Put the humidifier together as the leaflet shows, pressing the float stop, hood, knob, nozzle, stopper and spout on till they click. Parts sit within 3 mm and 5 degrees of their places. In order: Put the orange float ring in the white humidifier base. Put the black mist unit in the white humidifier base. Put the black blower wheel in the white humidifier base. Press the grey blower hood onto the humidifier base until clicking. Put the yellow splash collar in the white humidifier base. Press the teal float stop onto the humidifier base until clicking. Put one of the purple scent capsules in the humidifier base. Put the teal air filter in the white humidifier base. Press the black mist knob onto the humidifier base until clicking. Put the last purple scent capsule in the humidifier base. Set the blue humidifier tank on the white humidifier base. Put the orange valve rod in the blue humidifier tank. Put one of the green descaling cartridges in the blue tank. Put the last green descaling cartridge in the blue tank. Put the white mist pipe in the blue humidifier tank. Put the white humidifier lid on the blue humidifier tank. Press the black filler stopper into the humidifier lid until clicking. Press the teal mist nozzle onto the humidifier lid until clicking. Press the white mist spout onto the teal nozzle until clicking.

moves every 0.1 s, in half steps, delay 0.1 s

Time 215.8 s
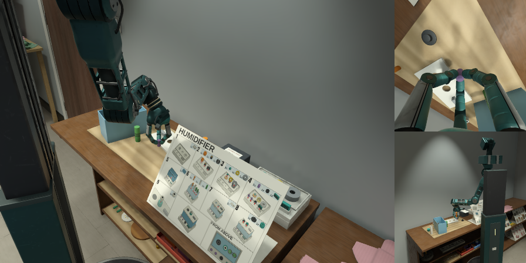C532 R473665497499600500410499543010t500486652i511506652m488507652e449599439

R604478490501512498500
R605482488501512498500
R605484484501514498500
R603484478499514497500
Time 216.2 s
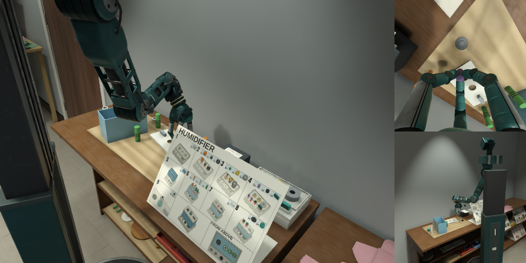C532 R496661494499600501414499551010t500486652i511506652m488507652e457597441

R601486473498514499500
R601486469500516500500
R599488460501516498500
R594490452499516497500
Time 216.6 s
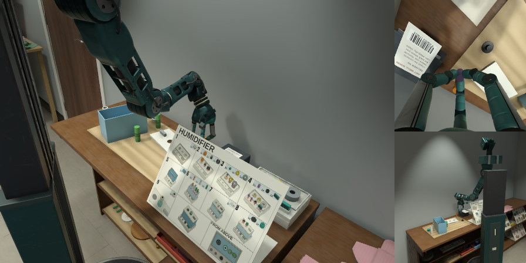C532 R518658487499600500420499561010t500486652i511506652m488507652e468594443

R591490445499518497500
R586492436500518500500
R580494431500518500500
R573498423499516497500
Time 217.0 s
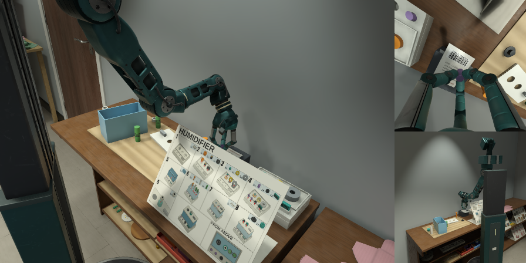C532 R536656474499600500429499571010t500486652i511506652m488507652e477592440

R567500417499516497500
R561502412500516500500
R557504410500514500500
R552510407498514499500
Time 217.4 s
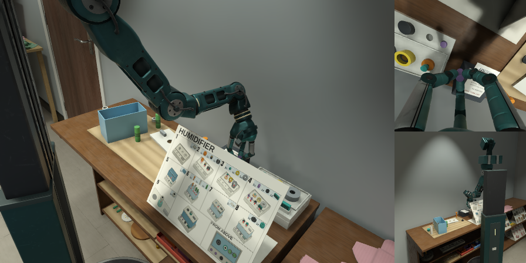C532 R550657455499600501438499578010t500486652i511506652m488507652e484591434

R546518409498512499500
R538526421499510497500
R530532437499508497500
R518536464
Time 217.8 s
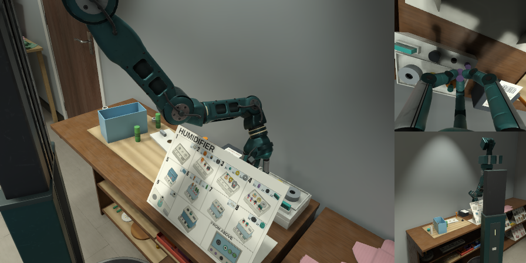C532 R558662438500600500444500583010t500486652i511506652m488507652e489590428

R507536486
R501524498500500500500
R500510500
hold
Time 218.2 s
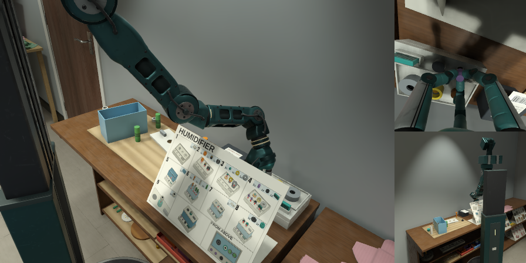C532 R560667436500600500444500583010t500486652i511506652m488507652e492588428

R498502499
hold
hold
hold
R500502500
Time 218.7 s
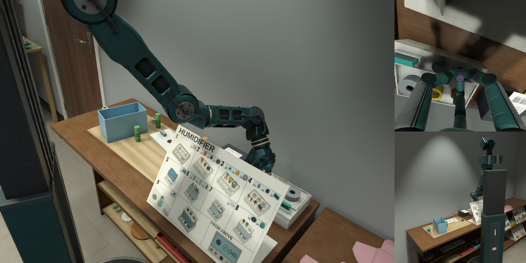C532 R559668436500600500444500583010t500486652i511506652m488507652e492588427

R500508500
R500510500
R500510500
R499510502
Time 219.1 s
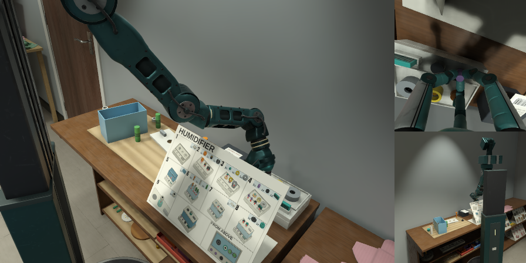C532 R559670436500600500444500583010t500486652i511506652m488507652e493588428

R499512502
R500512500i482488488m518489488
R502510501
R500508500i482488488m518488488
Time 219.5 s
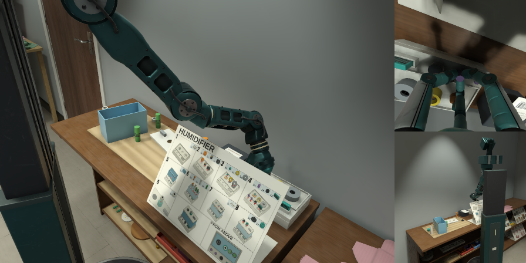C532 R559672436500600500444500583010t500486652i511506652m489507652e494586429

Ri482488488m517489488
Ri482488488m517489488
Ri482488488m517489488
Ri482488488m517489489
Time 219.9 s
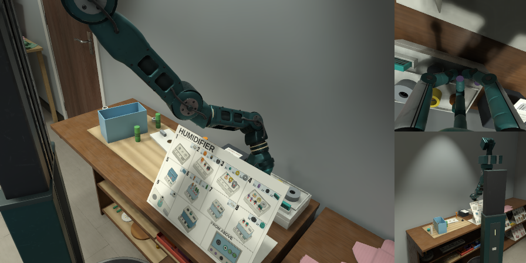C532 R559673436500600500444500583010t500486652i511506652m489507652e494586429

Rt500509496i489493494m511493494
Rt500502499i498499499m502499499
R501498498t500499500i501500500m499500500
Rt500499500i501501500m499501500
Rt500498499i501501499m499501499
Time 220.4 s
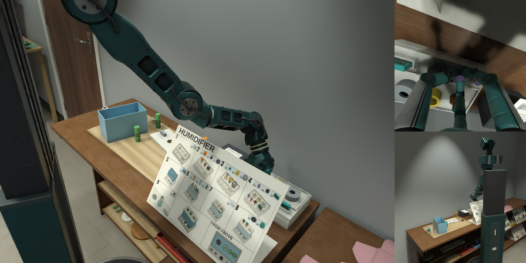C532 R559672436500600500444500583014t500484653i513508653m487508653e494586429

Rt500498499i502501499m498501499
Rt500494500i506503500m495503500
R501496503t500496500i505503500
R501494503t500498501
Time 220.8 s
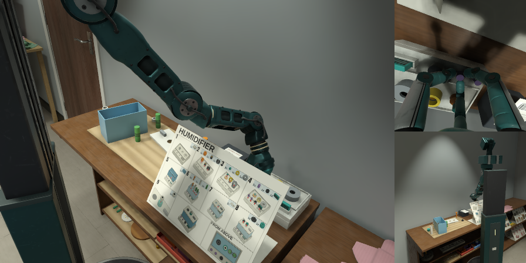C532 R559672436500600500444500583023t500479652i517510652m484509652e494586429

R502492501
R498490499
R498486499
R500484500t500499500
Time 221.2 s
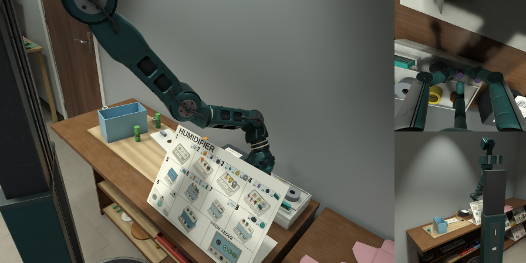C532 R559670436500600500444500583026t500479653i519511652m482511652e493588428

R500488500
R500494500
hold
hold
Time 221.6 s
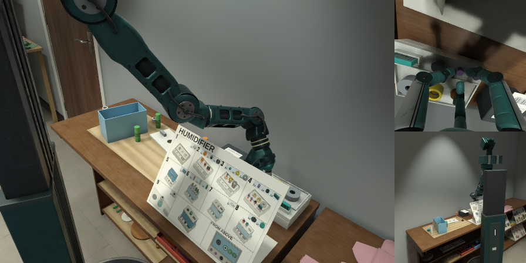C532 R559668436500600500444500583026t500478653i519511652m482511652e492588428

R500482500t500498500i501501500m498501500
R500464500t500493500i506504500m493504500
R500446500t500488500i511506500m489506500
R500432500t500484499i514508500m486508500
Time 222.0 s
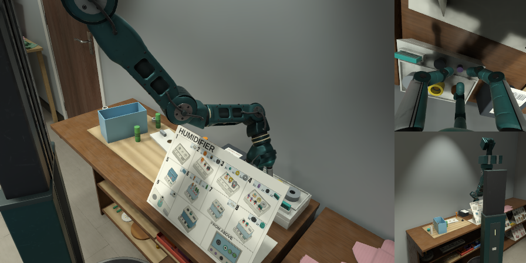C532 R560659436500600500444500583044t500469653i526515652m474515652e490590427

R500420500t500483499i516509500m485509500
R500414500t500483500i516509500m484509500
R500416500t500483500i516509500m484509500
R500424500t500483500i516509500m484509500
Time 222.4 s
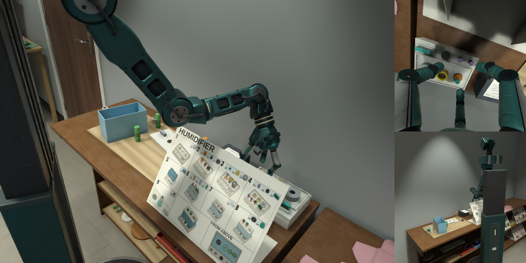C532 R559643436500600500444500583083t500449652i543525653m457525652e488591426

R500438500t500483500i516509500m484509500
R500452500t500483500i516509500m484509500
R500474500t500484500i515509500m484509500
Rt500489500
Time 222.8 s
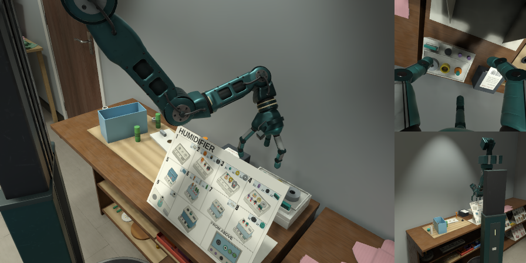C532 R559633436500600500444500583129t500427653i563536653m437536653e490590427

R500500500t500493500
hold
Rt500499500
Rt500501500 B500500503
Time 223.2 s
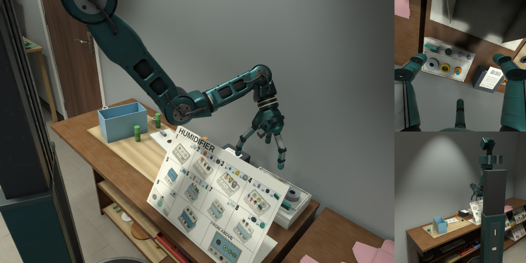C532 R559633436500600500444500583142t500420653i568539653m431540653e490590427

B500500513
B500500529
R501500503 B500500546
R500500504 B500500558
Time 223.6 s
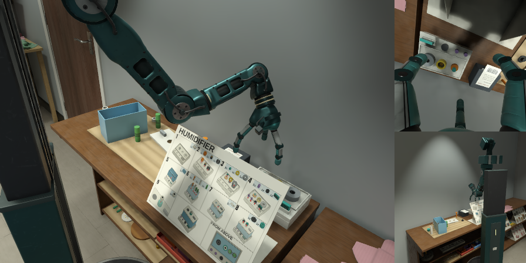C532 R556633446500600500438500579141t500421653i568539653m431540653e488590432

B500500566
B500500570
R497500500 B500500571
B500500566
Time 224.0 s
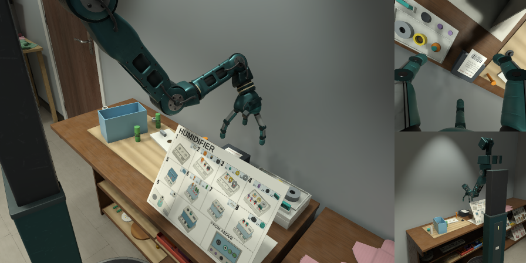C532 R544633472500600500423500564141t500421653i568539653m431540653e480590444

B500500558
R501500499 B500500547
B500500532
R503500497 B500500516
